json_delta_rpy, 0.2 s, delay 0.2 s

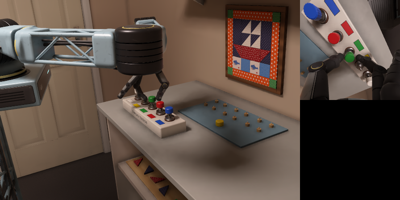R 561 156 101, 0 0 -100, -92 40 0, 35, tips 0 -30 176, 30 124 157, 0 28 178, -30 124 157. Base. Camera 351 -1066 541, 15 93 -35, 98 -19 -8

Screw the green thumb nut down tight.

{"arm": {"position": {"x": -0.1, "y": -0.2, "z": -0.7}, "rotation": {"roll": 0.0, "pitch": 0.0, "yaw": 17.4}}}
